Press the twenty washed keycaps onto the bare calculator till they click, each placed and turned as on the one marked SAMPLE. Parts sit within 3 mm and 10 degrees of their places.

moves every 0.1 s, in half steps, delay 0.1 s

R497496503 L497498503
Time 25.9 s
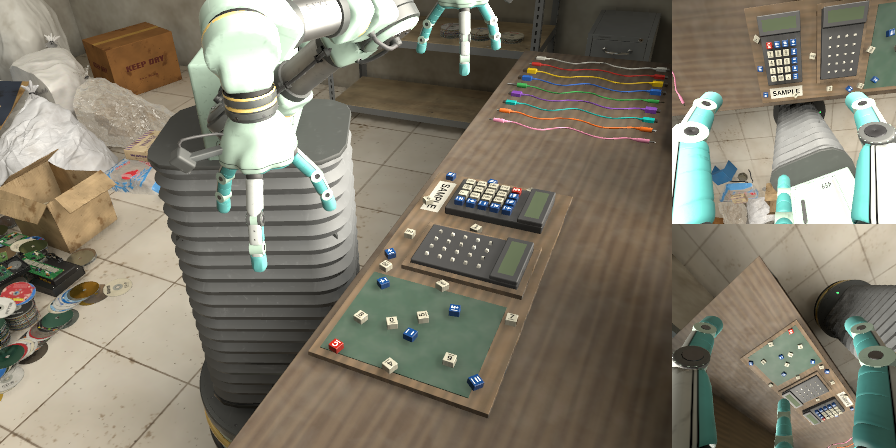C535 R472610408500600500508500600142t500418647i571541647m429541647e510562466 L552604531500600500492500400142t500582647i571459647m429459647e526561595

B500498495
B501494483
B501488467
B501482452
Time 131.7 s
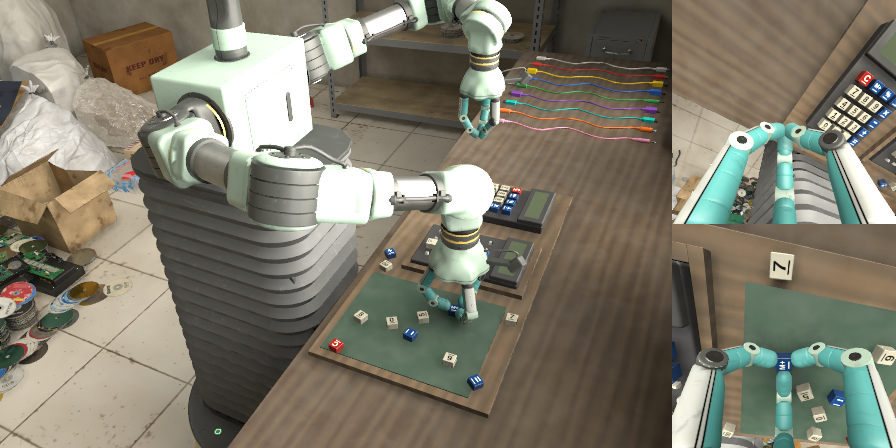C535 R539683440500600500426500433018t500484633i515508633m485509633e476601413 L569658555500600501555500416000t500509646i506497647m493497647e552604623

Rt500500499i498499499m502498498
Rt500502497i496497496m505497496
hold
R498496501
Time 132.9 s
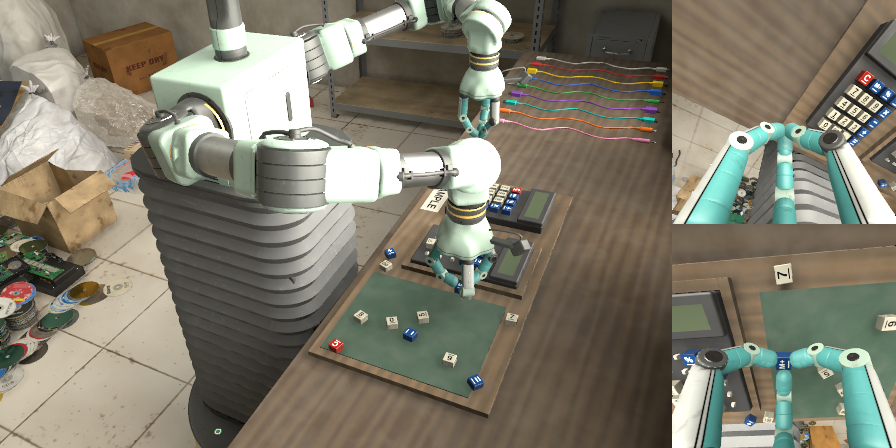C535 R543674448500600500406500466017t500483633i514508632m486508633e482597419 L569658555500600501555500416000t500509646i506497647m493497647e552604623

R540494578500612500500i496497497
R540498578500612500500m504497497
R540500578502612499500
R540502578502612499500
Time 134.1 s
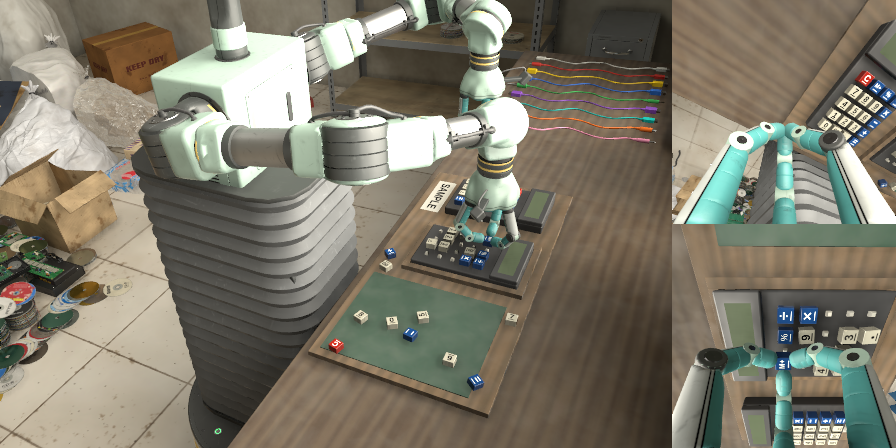C535 R559674475500600500447500585017t500483632i514508632m486508633e499602439 L569658555500600501555500416000t500509646i506497647m493497647e552604623

hold
R496506500
R494512501 Lm505502498
R493518499
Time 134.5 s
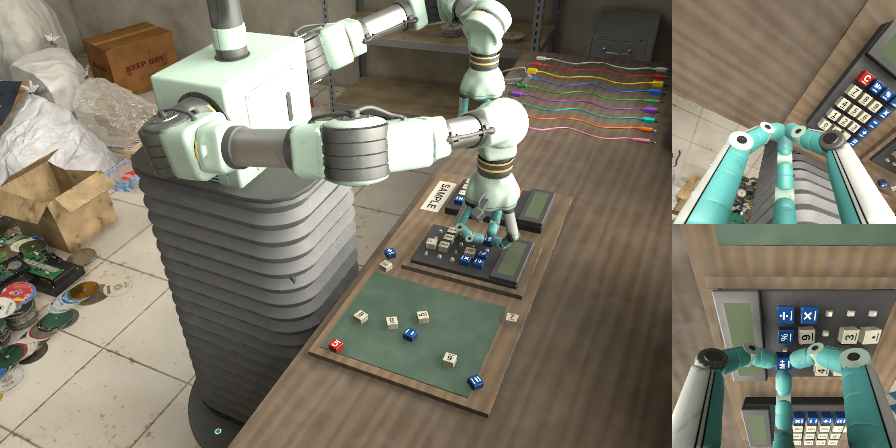C535 R559674476500600500447500585017t500483632i514508632m486508633e499603439 L569658555500600500555500416000t500509646i506497647m493497647e552604623

R493516499t500502499i498498499m501499499
R495512498t500501500i499500500m501500500 Lt500496498
Rt500499500i501501500m499500500
Rt500497500i502501500m498501500
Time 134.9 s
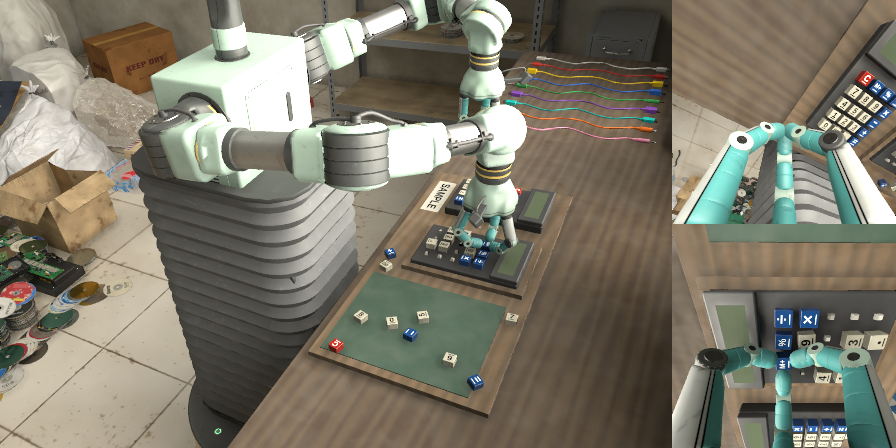C535 R558677476500600500447500585017t500483632i514508632m486508633e499604438 L569658555500600501555500416000t500509646i506497647m494497647e552604623

Rt500496500i504502500m497502500
Rm496503500
Rt500498500
Ri501501500
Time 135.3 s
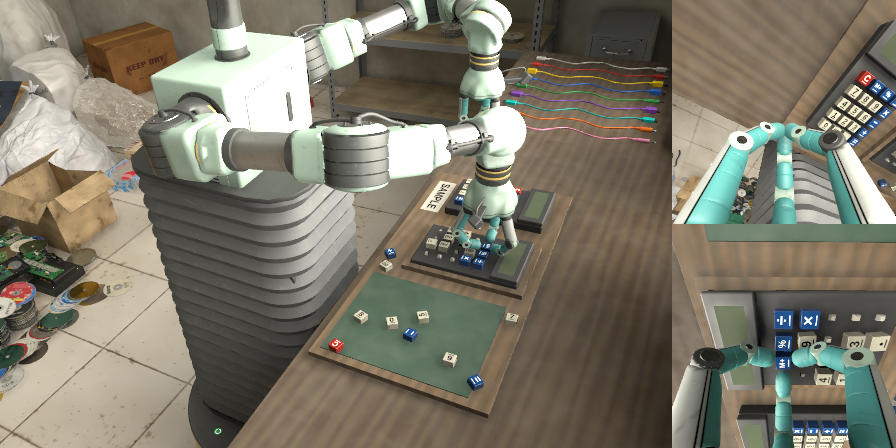C535 R558678476500600500447500585024t500480632i518510632m483510633e499604438 L569658555500600500555500416000t500508646i506497647m494497647e552604623

hold
hold
R497486499499500498500
R497476495
R499476473499490498500
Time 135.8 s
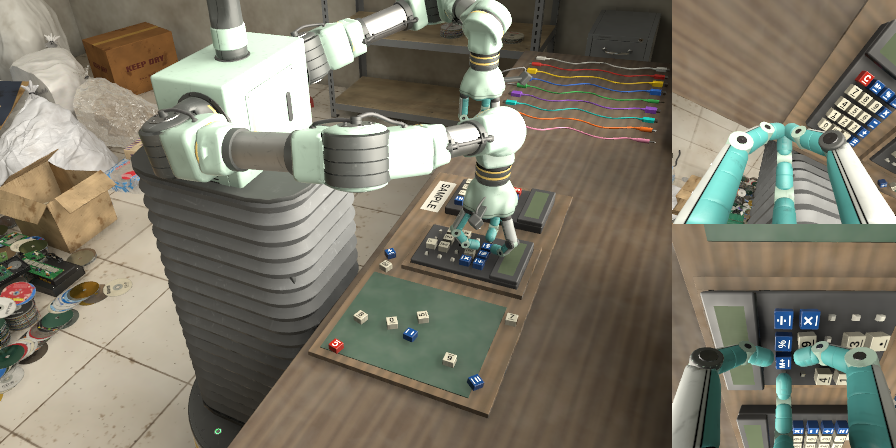C535 R558677476500600500447500585026t500479632i518510632m481511633e499604438 L569658555500600501555500416000t500508646i506497647m494497647e552604623

R499486444500478500500
R499500407500462500500
R500506379500452500500
R500506363500446500500
